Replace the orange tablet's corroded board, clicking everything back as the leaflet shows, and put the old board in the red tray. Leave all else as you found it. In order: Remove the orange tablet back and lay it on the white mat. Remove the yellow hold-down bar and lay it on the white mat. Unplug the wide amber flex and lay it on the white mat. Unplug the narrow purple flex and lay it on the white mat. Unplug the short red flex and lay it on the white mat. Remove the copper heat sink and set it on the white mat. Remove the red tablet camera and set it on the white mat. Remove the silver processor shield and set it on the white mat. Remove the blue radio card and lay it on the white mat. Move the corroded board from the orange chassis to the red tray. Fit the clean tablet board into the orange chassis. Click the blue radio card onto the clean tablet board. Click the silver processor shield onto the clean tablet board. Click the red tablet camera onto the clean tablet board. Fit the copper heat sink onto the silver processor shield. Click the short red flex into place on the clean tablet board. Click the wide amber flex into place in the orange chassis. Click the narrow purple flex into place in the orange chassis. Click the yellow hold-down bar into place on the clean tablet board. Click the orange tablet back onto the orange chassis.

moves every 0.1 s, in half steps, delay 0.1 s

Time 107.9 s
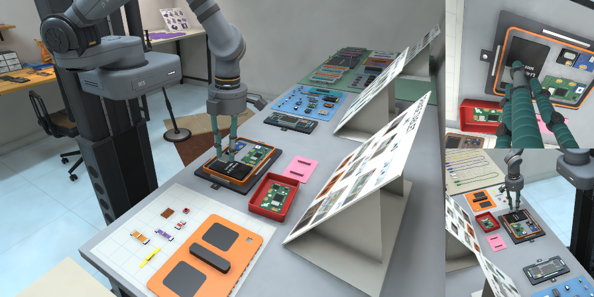C531 R507607416500600500456500590033e468489422

R596524578
R583532567
R556534545
R528534524
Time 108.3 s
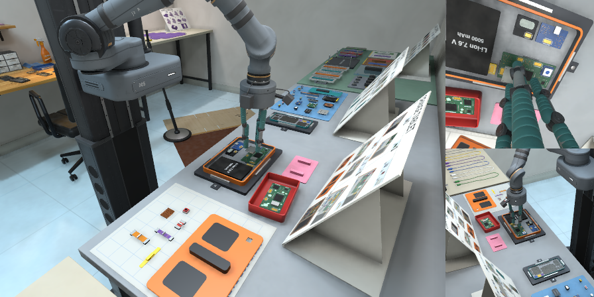C531 R527611433498600499455500590033e484498431

R508520508501500496500
R502506500
hold
hold
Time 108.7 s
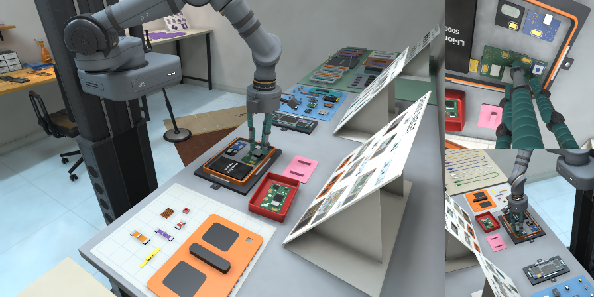C531 R531616436500600500455500589033e487502433

R500506500
R500512500
R500514500
R500514500
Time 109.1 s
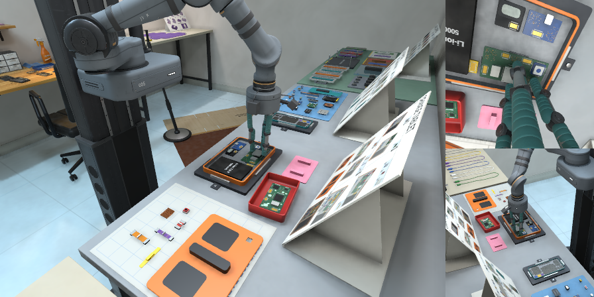C531 R531617436500600500455500589033e488503433

R498514500
R498514500
R498516499
hold
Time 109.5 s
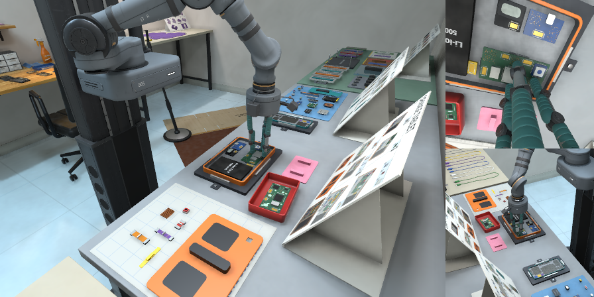C531 R531618436500600499455501589033e488504433

R498514500
hold
hold
R498508500
R500504500
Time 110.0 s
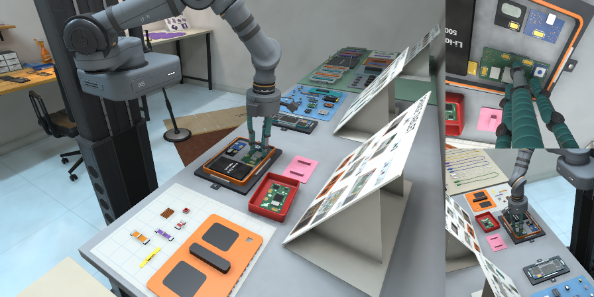C531 R531618436500600499455501589033e488504433

R500500500
R500498500
hold
R500500500
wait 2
R500500500500500500510
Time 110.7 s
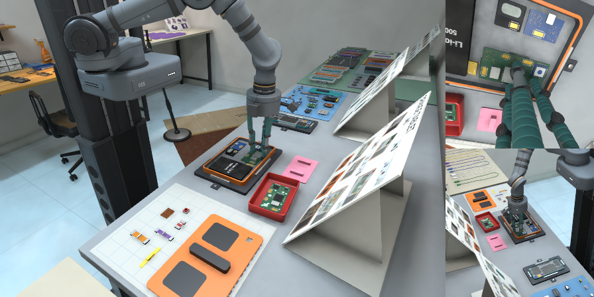C531 R531618436500600500455500589033e488504433

R500500500500500500507
hold
hold
hold
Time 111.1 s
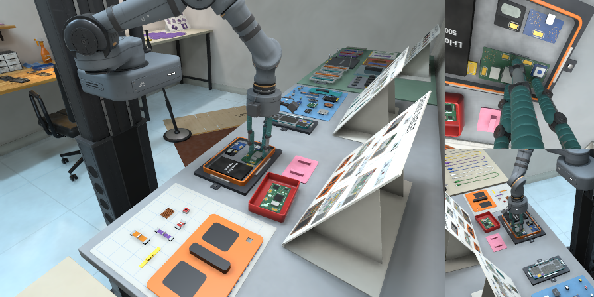C531 R531618436500600500455500589039e488504433

hold
R500500500
R500498500
R500488500
R500472498500498500500
R485460481500490500500
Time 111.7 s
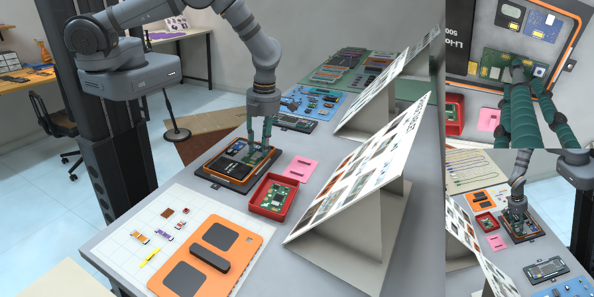C531 R531617436500600500455500590040e488503432

R458456452500476500500
R432462428500464500500
R419472410500456500500
R414482403500454502500
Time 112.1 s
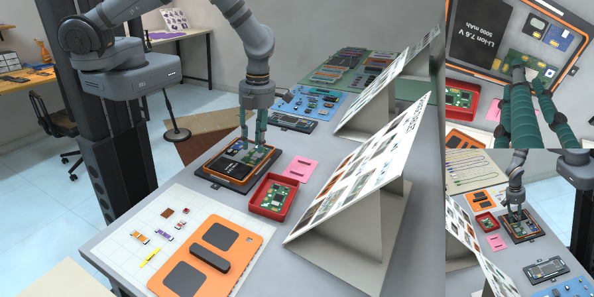C531 R523609427501600500442501581040e480494427

R413492401500452502500
R411498402500452502500e440484444
R409502402500452502500e440492444
R411506402500452502500
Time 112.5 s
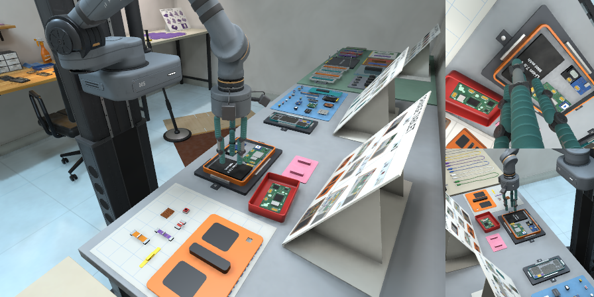C531 R505606406501600500417500556040e466488415

R413512401500450500500
R419520406498452500500
R422528413498456500500
R439532434499466502500
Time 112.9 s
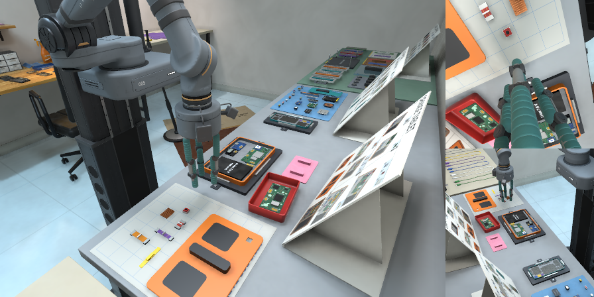C531 R486609385501600500403501523040e455488402

R464534459500480502500
R485526481498490500500
R494514493
R500502500
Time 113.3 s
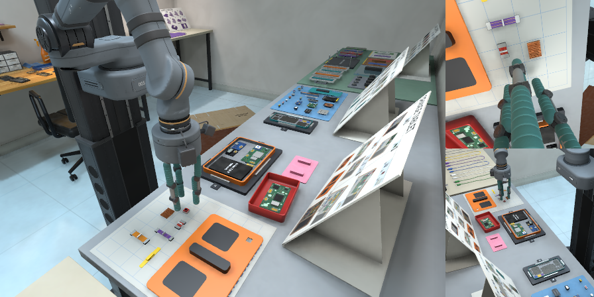C531 R477616375500600500400500506040e451492394

hold
hold
hold
R500506500500498500474
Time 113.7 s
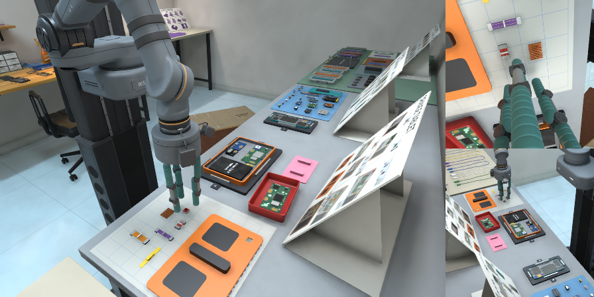C531 R477616374500600500400500505040e451493395

R500512500
R500514500500498500500
R502514500500496500500
R502514500
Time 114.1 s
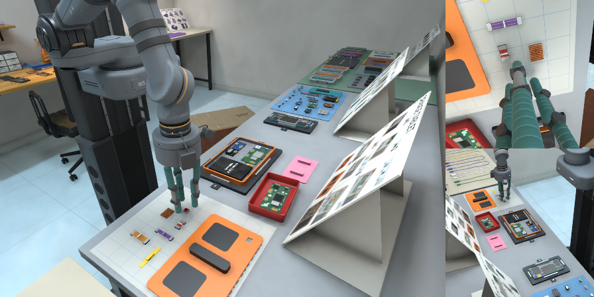C531 R477618375500600500400500504029e452494394

R500514500502496500500
R500514500
R500514500
hold
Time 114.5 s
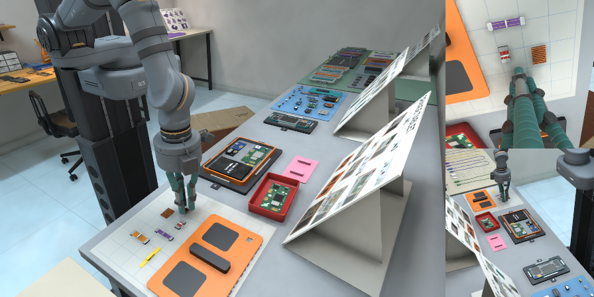C531 R477621375500600501400500501014e453497393

hold
R500504500
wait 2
R500504500500500500493
hold
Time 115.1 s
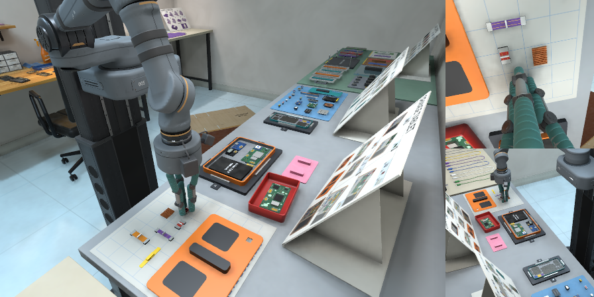C531 R477622375500600500400500501014e453497393

hold
hold
hold
R500504500500500500497
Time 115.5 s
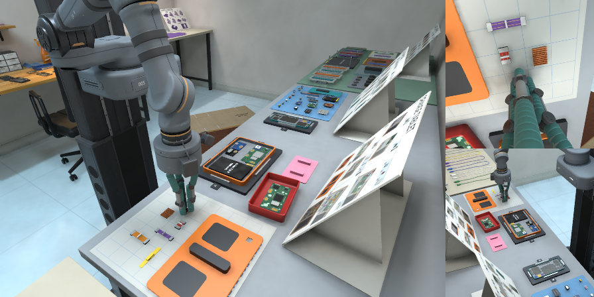C531 R477622375500600500400500501009e453497393

R500500500
R500496500
R500488500e491494506
R500476500
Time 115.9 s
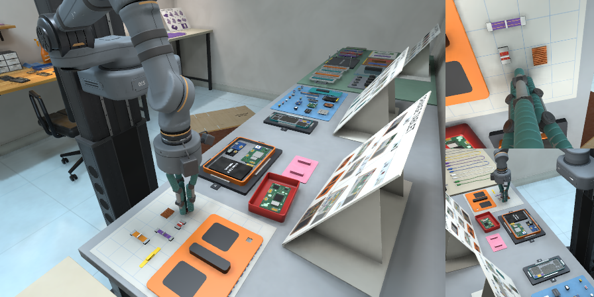C531 R477622375500600500400500501009e453497393

R500476500
R500488500
R500498500
hold
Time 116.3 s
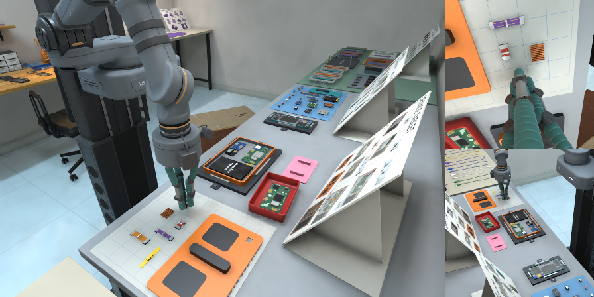C531 R477618375500600500400500501009e451494394

hold
R506486507
R514474515
R533464535500504500500
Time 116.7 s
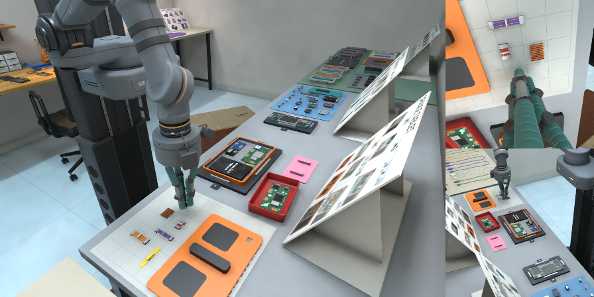C531 R477617375500600500400500501009e451494395

R552464558500506502500
R569470574500506502500
R577478585500508500500
R580484588500508500500e546496557
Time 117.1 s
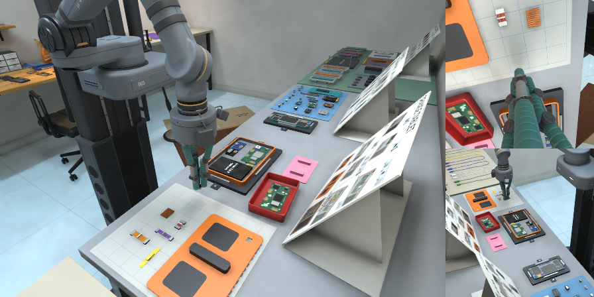C531 R488609386500600500400500505009e457488403

R582488590500508500500e546504557
R583494592500508500500
R583498592500508500500
R582502590500508500500
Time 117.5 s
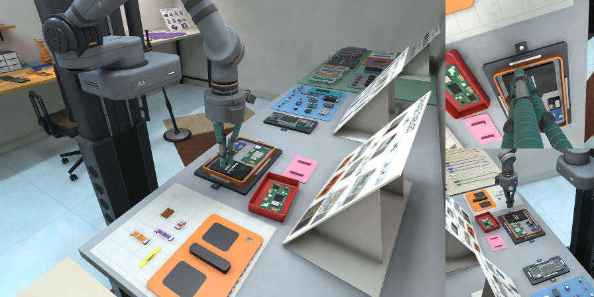C531 R505606406500600500401500511009e467488415

R582506590502510500500
R581510590501508498500
R580516588500508498500
R574524581500508498500
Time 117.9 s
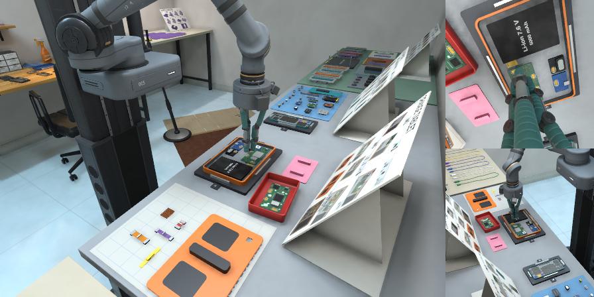C531 R522608425499600500402499518009e481493426

R563530567500506500500
R541530546501504498500
R522526524501502498500e516530515
R508516506
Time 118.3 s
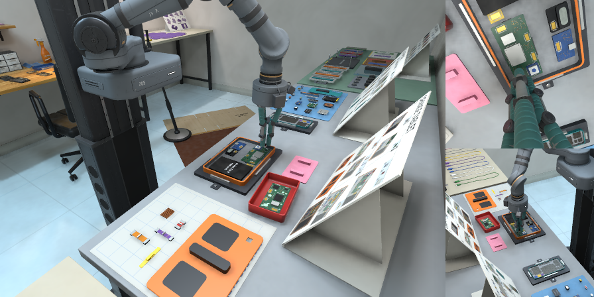C531 R536614440499600500403499522009e492500435

hold
hold
R500500500
hold
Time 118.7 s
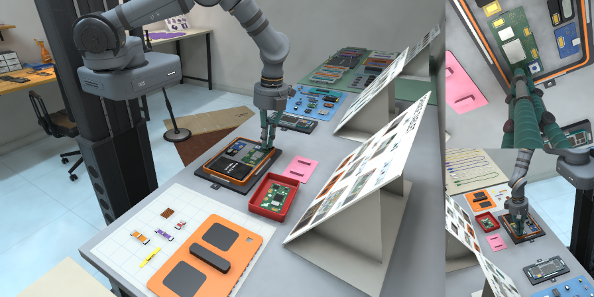C531 R537616441500600500403500523009e493503435

R500506500
R500512500
R500514500
R500514498
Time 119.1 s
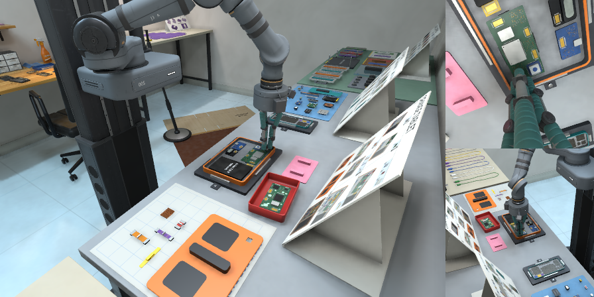C531 R537617441500600500403500523009e493504435

R500512498
R500516498
R500518498
hold
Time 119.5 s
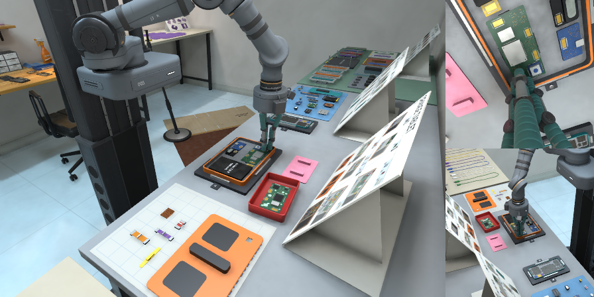C531 R537618441500600500403500523009e494504435

hold
R500510500
R500504500
R500500500
R500498500
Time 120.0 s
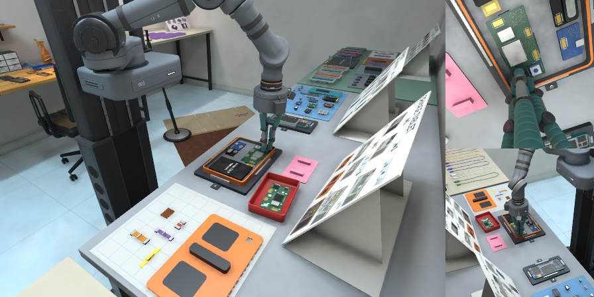C531 R537618441500600500403500523009e494504435

hold
R500500500
hold
hold
R500500500500498500505
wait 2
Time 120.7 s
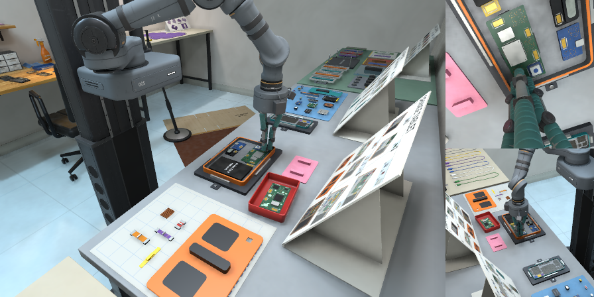C531 R537618441500600500403500522009e494504435

hold
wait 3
R500500500
R500490500
R500476500
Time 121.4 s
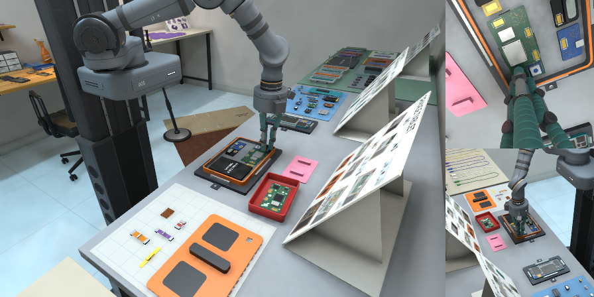C531 R537618441500600500402500522014e494504435

R486464485
R458460462500498500500
R435464439500496500500
R419472424500496500500
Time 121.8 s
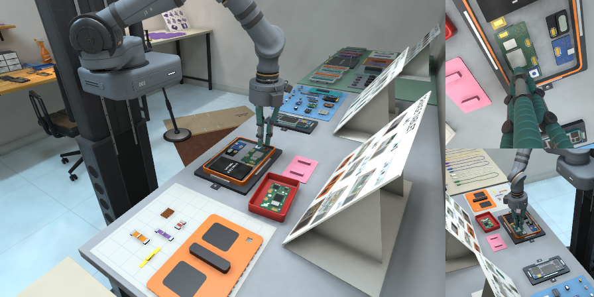C531 R531610436501600500402501521014e489498433

R413482416500496502500
R411490416500494502500
R411494416500494502500e436482453
R411496416500494502500
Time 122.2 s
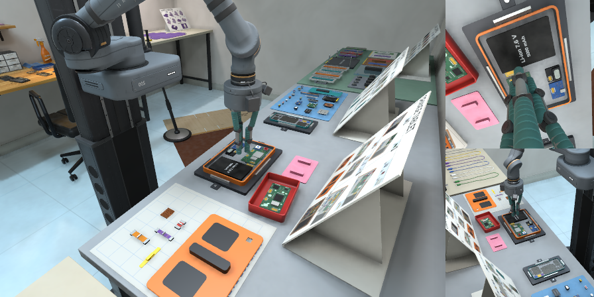C531 R513607418501600500401501517014e475489423

R409498417500494502500
R411502416500496502500
R413504416499496502500
R411508416499494502500
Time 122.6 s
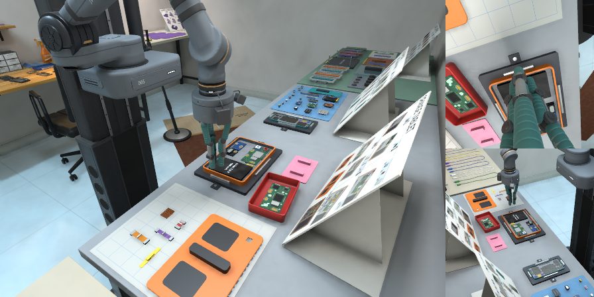C531 R494606399500600500401500513014e461486413

R411510416500494500500
R413514416500494500500
R418522421e449516450
R426528429499496502500e453524458
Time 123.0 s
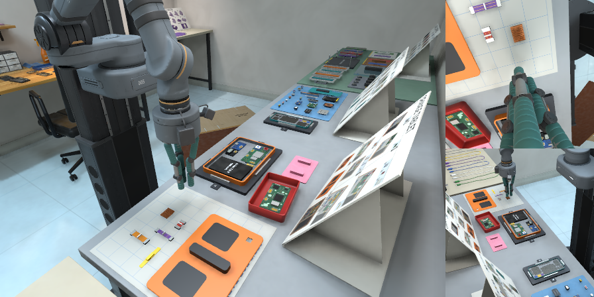C531 R475609381501600501400501508014e449486401

R440530446499496502500e467526465
R466528467
R484524485
R497512495
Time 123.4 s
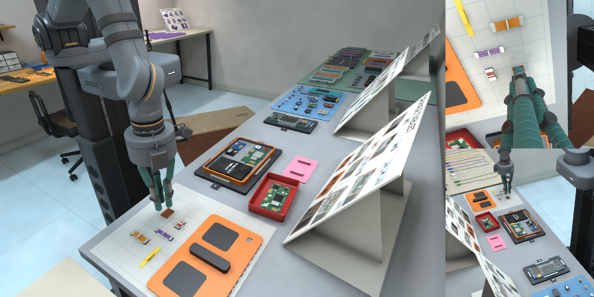C531 R464615371500600501400500506014e442491393

hold
hold
R502506500500500500522
R502512500
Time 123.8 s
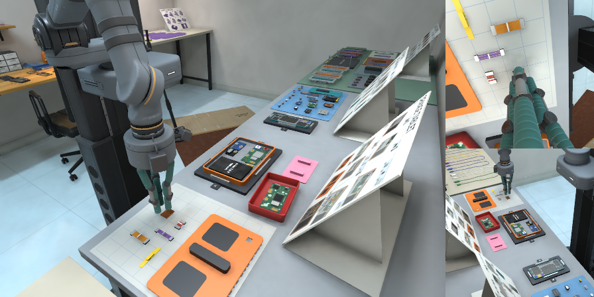C531 R463616371500600500400500506014e442492392

R502514500
R500514500
R500512500
R500512500
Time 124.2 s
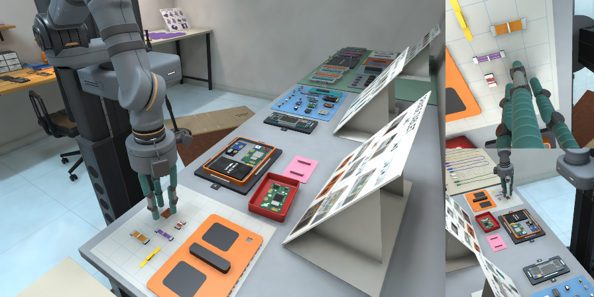C531 R464619371500600500400500506036e443494391

R500514500
R500514500
R500508500500498498500
hold
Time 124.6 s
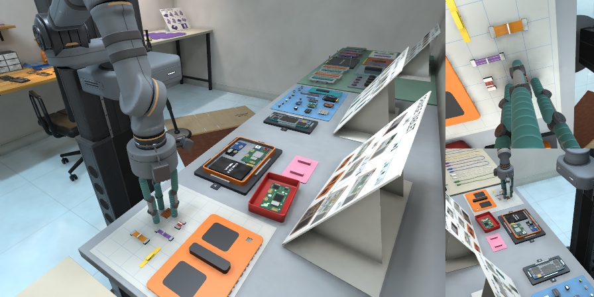C531 R464622371500600500400500506036e444496391

hold
R500500500
R500500500500500500464
hold
R500500500
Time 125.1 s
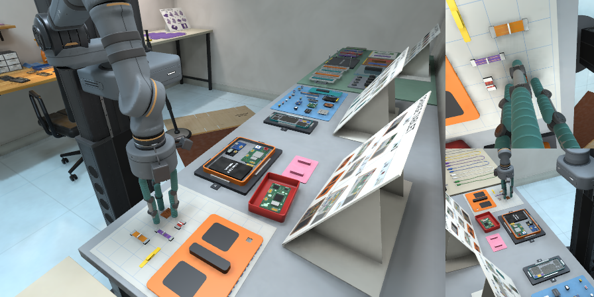C531 R464622371500600500400500506036e444496390

hold
hold
hold
hold
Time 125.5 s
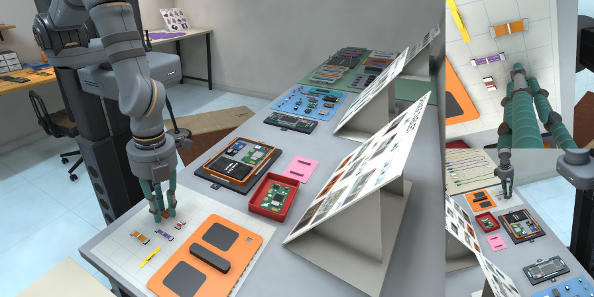C531 R464622371500600500400500506026e444496390

hold
hold
R500496500
R500488500
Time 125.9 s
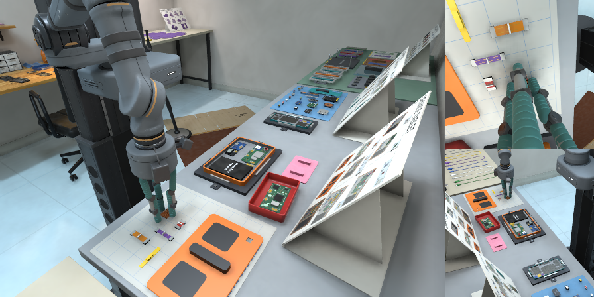C531 R464622371500600500400500506026e444496390

R500478500
R500474500
R500482500
hold
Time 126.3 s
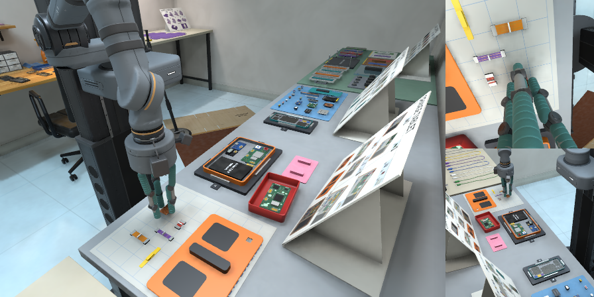C531 R464618371500600500400501506026e442493392

hold
hold
R505488505
R513474513
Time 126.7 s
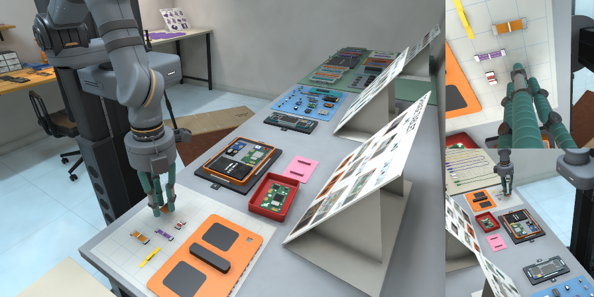C531 R464617371500600500400500506026e442493392

R534464531
R555464551
R574470569500500502500
R584478579
